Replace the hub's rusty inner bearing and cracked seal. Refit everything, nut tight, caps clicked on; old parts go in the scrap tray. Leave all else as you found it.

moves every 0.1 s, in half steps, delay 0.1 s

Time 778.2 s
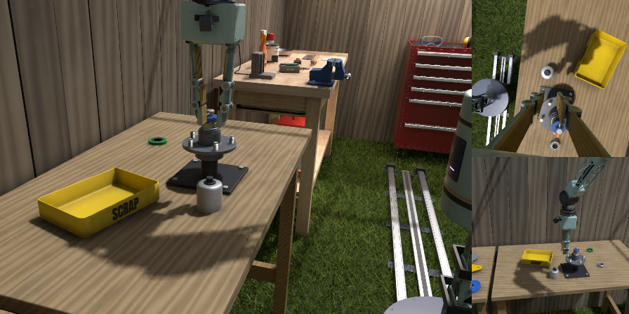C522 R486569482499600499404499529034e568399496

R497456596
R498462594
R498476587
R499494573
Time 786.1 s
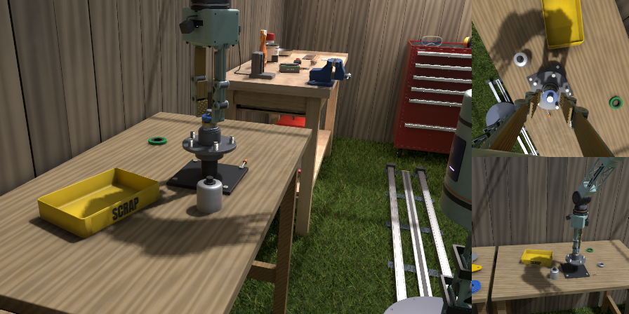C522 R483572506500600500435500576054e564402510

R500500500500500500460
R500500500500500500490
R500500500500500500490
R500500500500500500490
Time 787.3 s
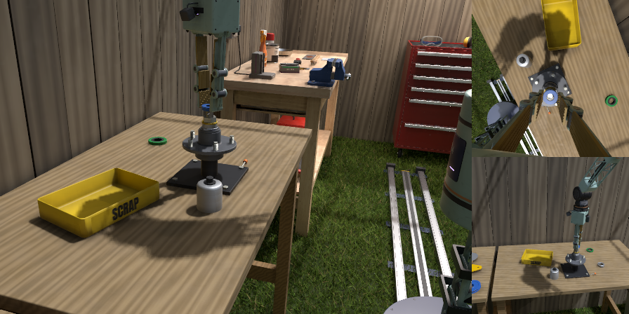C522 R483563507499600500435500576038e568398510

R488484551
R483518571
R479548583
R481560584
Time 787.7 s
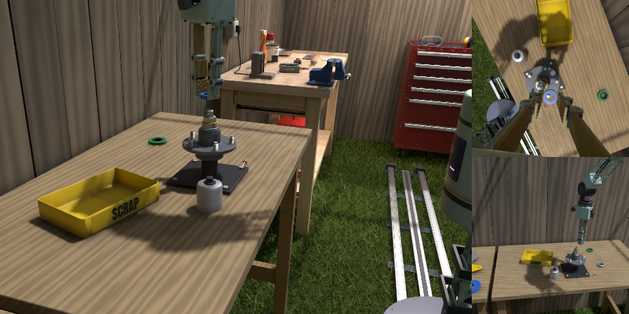C522 R481562518501600499435501576038e569397516

R481564584
R480568581
R481572575
R485580568
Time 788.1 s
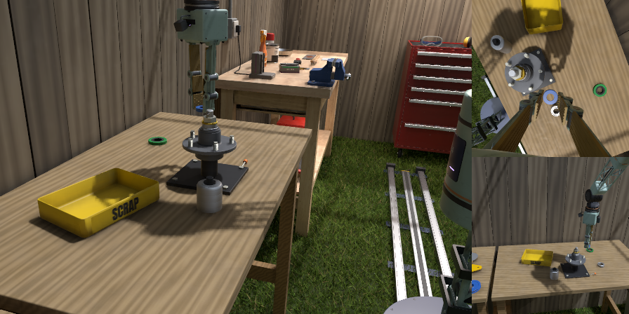C522 R477576535501600498435502576038e560406527

R487590553
R491596539
R494600522
R497598512
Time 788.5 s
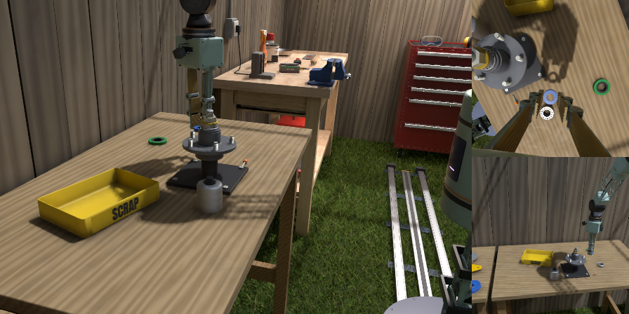C522 R475592545502600499435502576038e551419535

R500582504
R502560501
R501538498
R501524498
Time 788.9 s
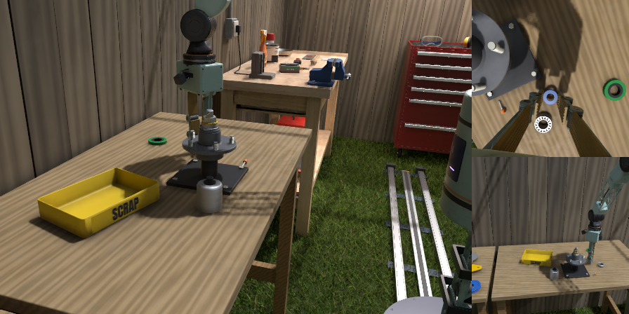C522 R474609547501600499435501576038e543430536

hold
hold
hold
R500502500
hold
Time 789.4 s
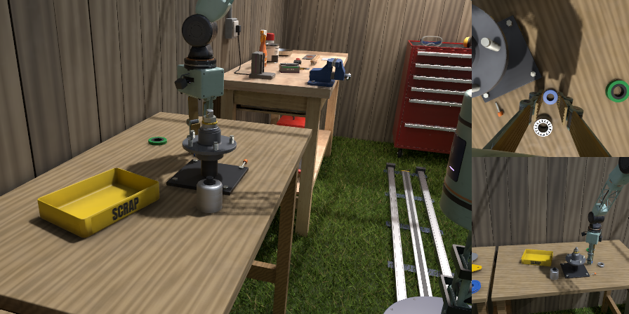C522 R474612546500600500435500576038e542431536

hold
R500500500500500500513
hold
hold
hold
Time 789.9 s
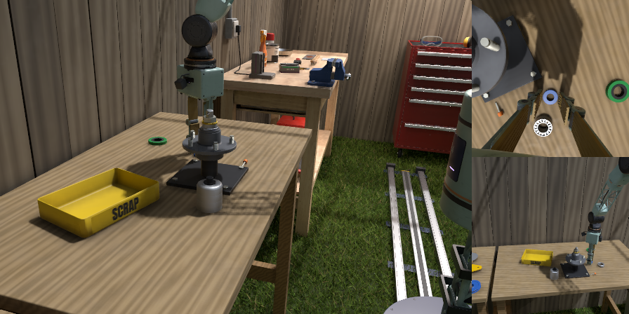C522 R474612546500600500435500576051e542431536

hold
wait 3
R500484500
R500464500500500500494
R500428500
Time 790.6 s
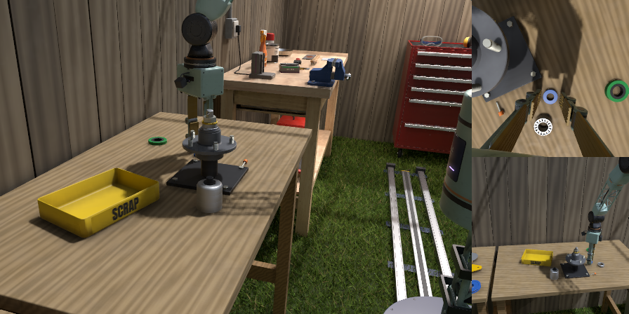C522 R474610546500600500435500576052e542431536

R501402498
R501388491
R505388480
R508396458499498497500
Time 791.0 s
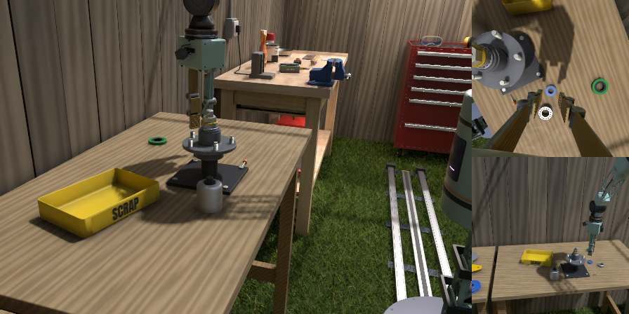C522 R475590545499600500435499576046e551418534

R514404441
R516418421
R520430410499498497500
R521438401
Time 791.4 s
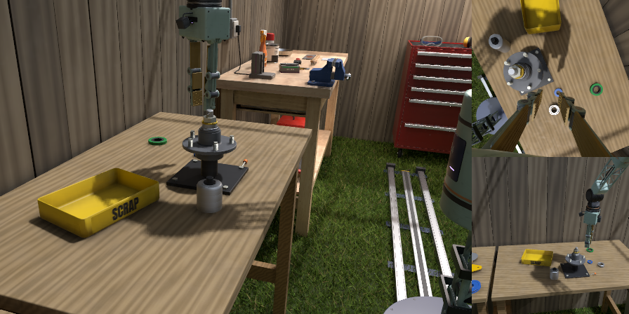C522 R478570532499600500435499576046e562404526

R521442401499498497500
R521458405
R519474416
R513504443498498496500
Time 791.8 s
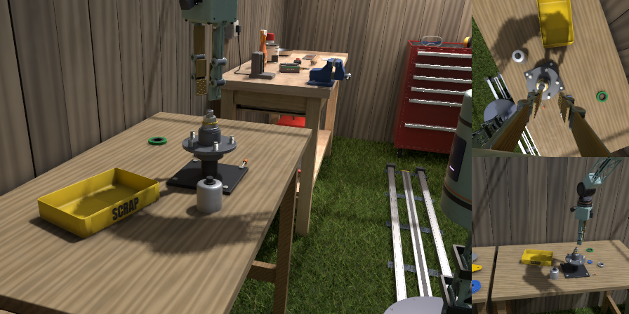C522 R482560514499600501434498575046e570396514

R507522469
R502524489
hold
hold
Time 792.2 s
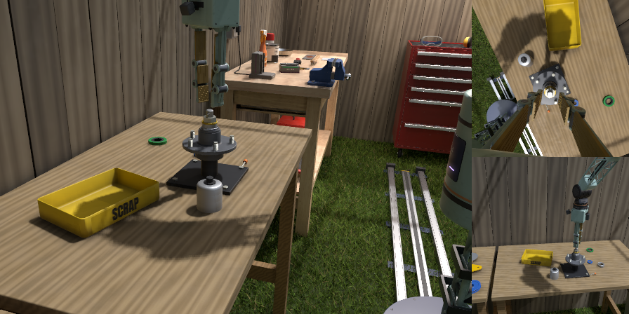C522 R483563506500600501433499574046e569397510

hold
R500524500
R500544500500498500500
R500556500
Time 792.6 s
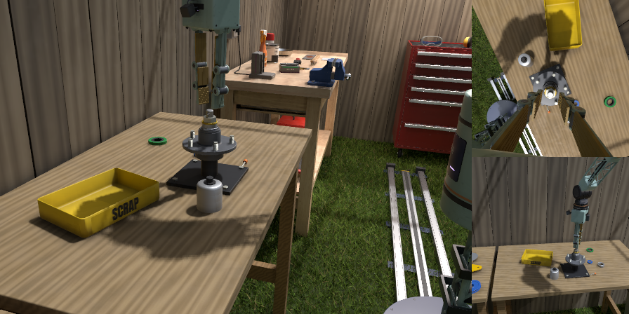C522 R484565506500600500433500574046e568398510

R500544500
R502526501499498502500
R500510500
hold
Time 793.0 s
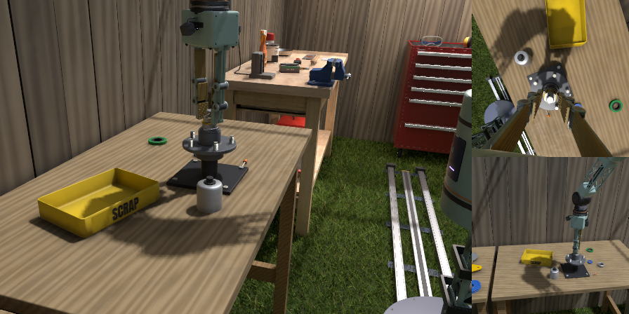C522 R483574506500600500432500573046e564402510

R500498500500500500460
R500500500500500500460
R500500500500500500460
hold
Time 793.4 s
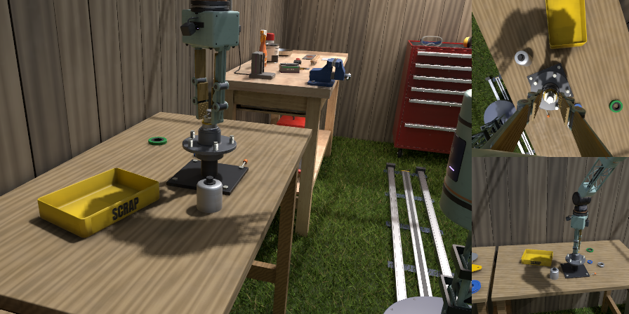C522 R483573506500600500432500573045e564402510

R498500499500500500465
hold
hold
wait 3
R500500500500466500500
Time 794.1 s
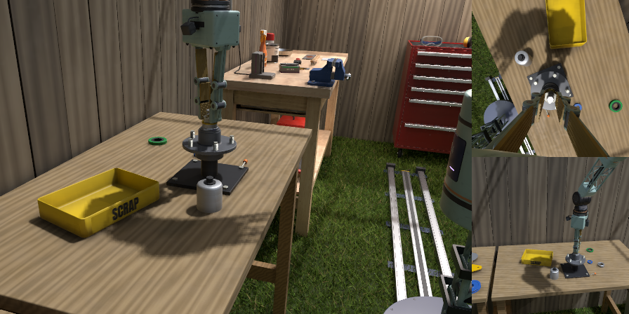C522 R484573506500600500432500573029e564402510

R500500500500432500500
R500500500500416500500
R498500499500414500500
R500500500500414500500
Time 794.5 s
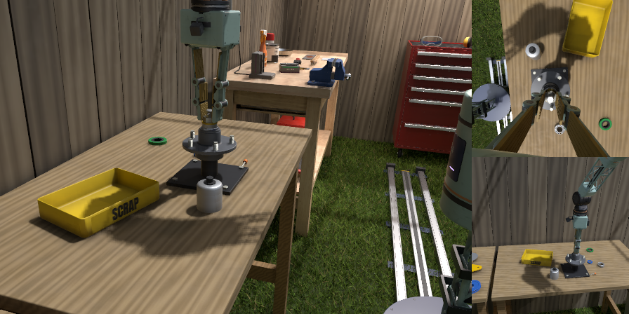C522 R483573506500600500413500549029e564402510

R500500500500416500500
R500500500500418500500
R500500500500418500500
R500500500500416500500
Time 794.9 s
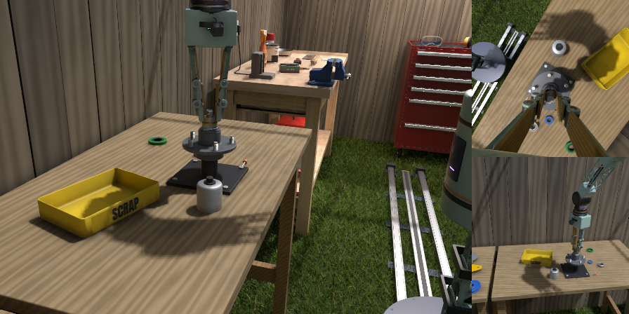C522 R483573506500600500401500488029e564402510

R500500500500416500500
R500500500500418500500
R500500500500418500500
R500500500500416500500
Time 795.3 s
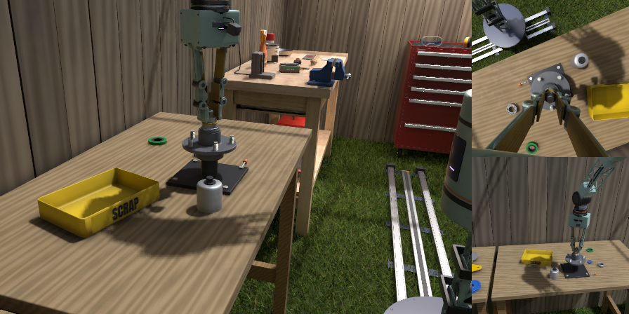C522 R483573506500600500431500427029e564402510

R500500500500416500500
R500500500500416500500
R500500500500416500500
R500500500500416500500
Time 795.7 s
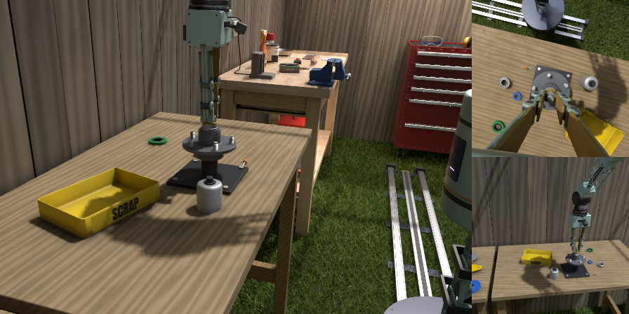C522 R483573506500600500479500402029e564402510

R500500500500418500500
R500500500500418500500
R500500500500416500500
R500500500500416500500
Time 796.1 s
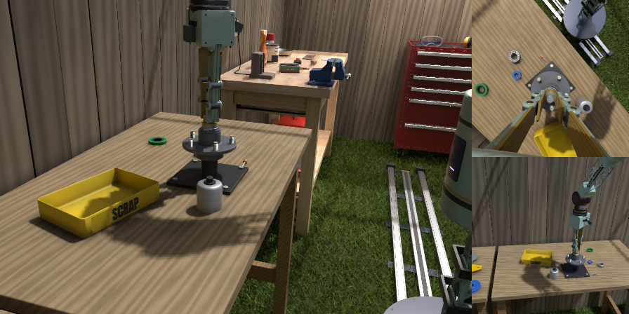C522 R483573506500600500547500412029e564402510

R500500500500418500500
R500500500500418500500
R500500500500416500500
R500500500500416500500
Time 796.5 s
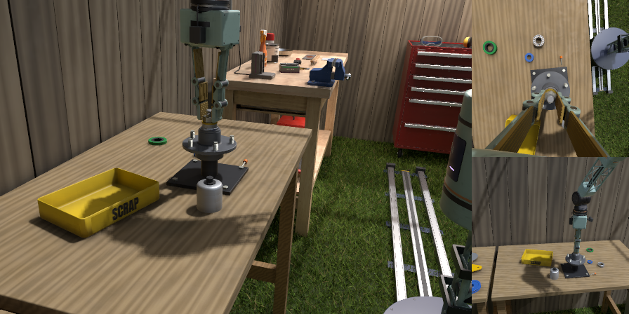C522 R483573506500600500586500448029e564402510

R500500500500416500500
R500500500500418500500
R499500502500418500500
R499500502500416500500
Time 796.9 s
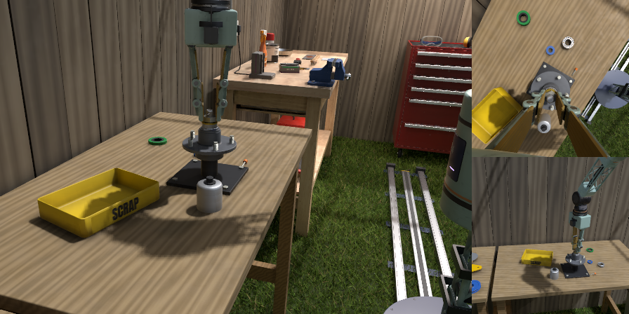C522 R483573506500600500600500508029e564402510

R500500500500416500500
R500500500500416500500
R500500500500416500500
R499500502500416500500
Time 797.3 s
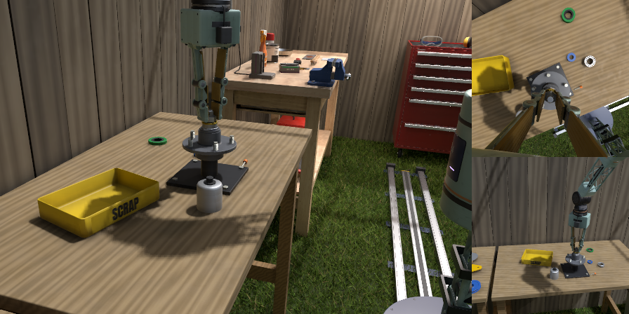C522 R484573506500600500577500564029e564402510

R499500502500418500500
R500500500500424500500
R500500500500452500500
R500500500500482500500
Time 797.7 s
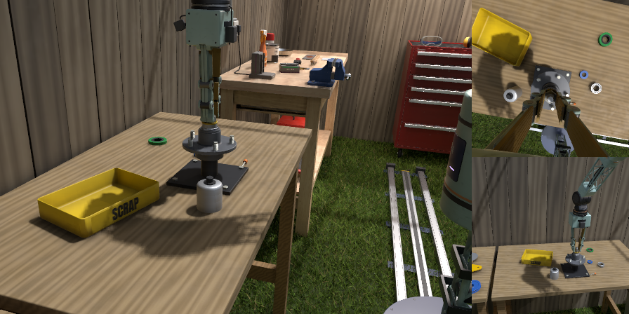C522 R484573506500600500519500598029e564402510

hold
R500500500500500500500
R500500500500500500512
hold
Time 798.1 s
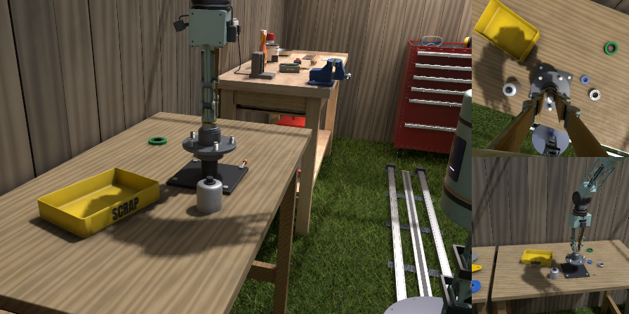C522 R484573506500600500511500599029e564402510

hold
hold
R500500500500506500500
R500500500500534500500
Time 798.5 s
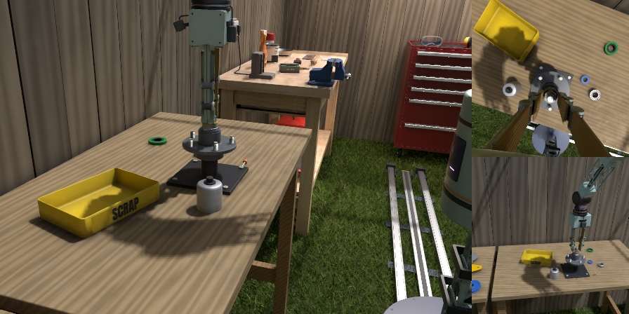C522 R484573506500600500512500599041e564402510

R500500500500564500500
R500500500500580500500
R500500500500584500500
R500500500500584500500
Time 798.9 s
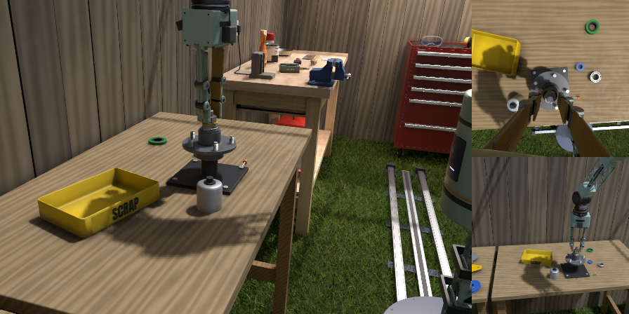C522 R484573506500600500555500583041e564402510

R500500500500584500500
R500500500500582500500
R500500500500582500500
R500500500500584500500
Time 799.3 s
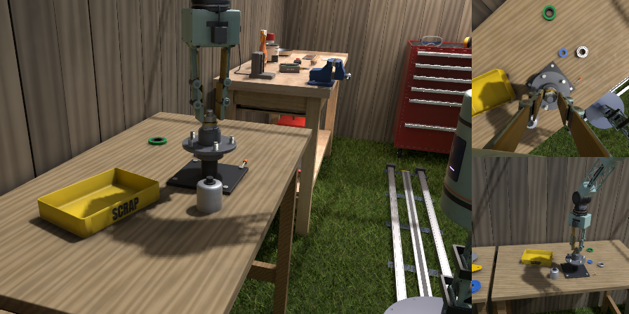C522 R484573506500600500593500536041e564402510

R500500500500584500500
R500500500500582500500
R500500500500582500500
R500500500500584500500
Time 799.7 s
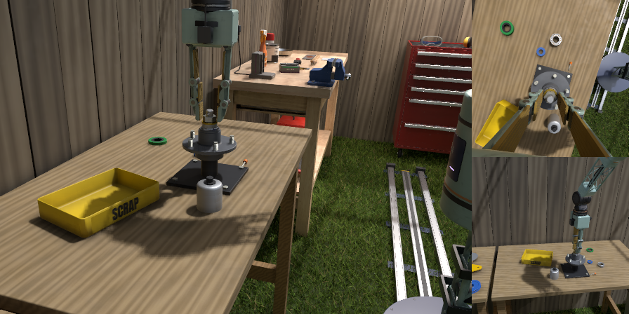C522 R484573506500600500597500475041e564402510

R500500500500582500500
R500500500500582500500
R498500499500582500500
R498500499500584500500
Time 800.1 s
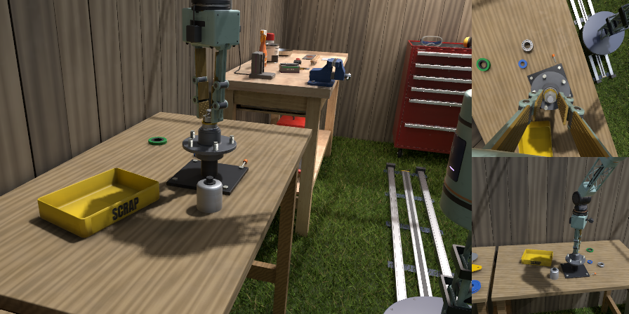C522 R483573506500600500564500423041e564402510

R500500500500584500500
R502500501500582500500
R500500500500582500500
R500500500500584500500
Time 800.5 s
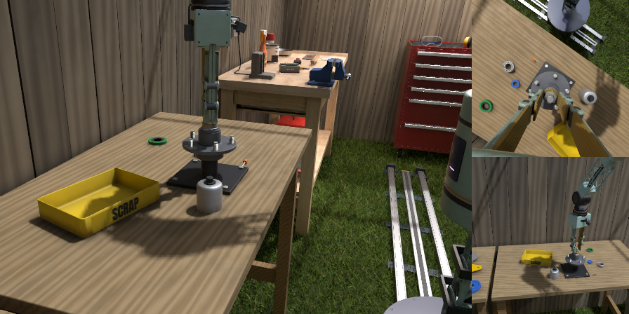C522 R483573506500600500515500401041e564402510

R500500500500584500500
R500500500500584500500
R500500500500582500500
R500500500500582500500
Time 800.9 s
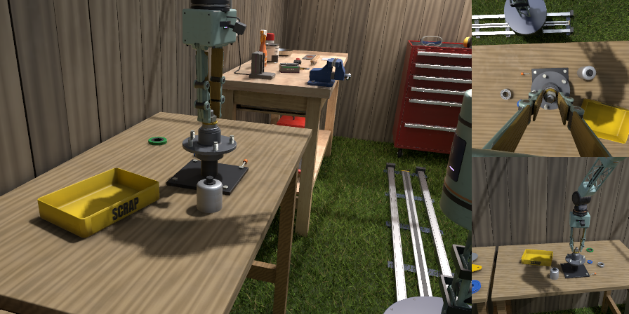C522 R483573506500600500448500415041e564402510

R500500500500582500500
R500500500500584500500
R500500500500584500500
R500500500500582500500
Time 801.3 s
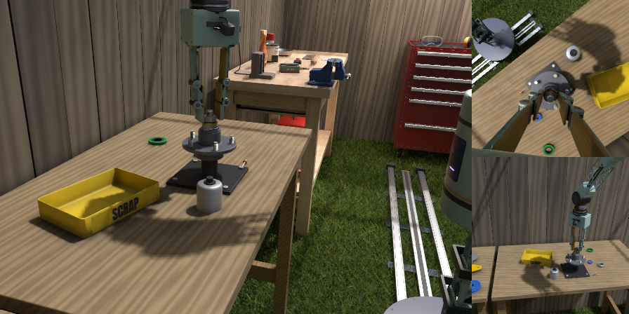C522 R483573506500600500411500454041e564402510

R500500500500582500500
R500500500500584500500
R500500500499584502500
R500500500499582502500
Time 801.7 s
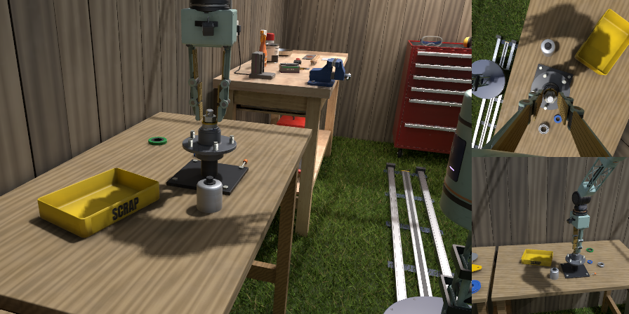C522 R483573506501600500401501514041e564402510

R500500500500572500500
R500500500500542500500
hold
R500500500500500500500
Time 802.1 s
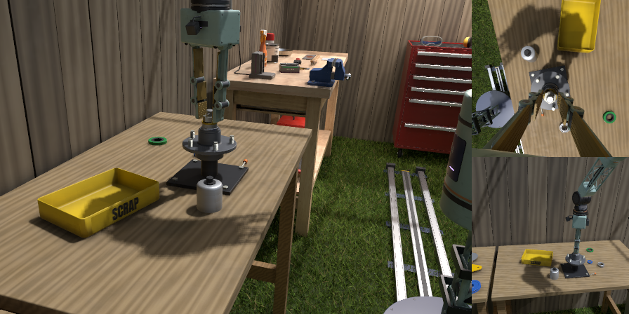C522 R483573506500600500420500560041e564402510

hold
R500500500500500500460
hold
hold
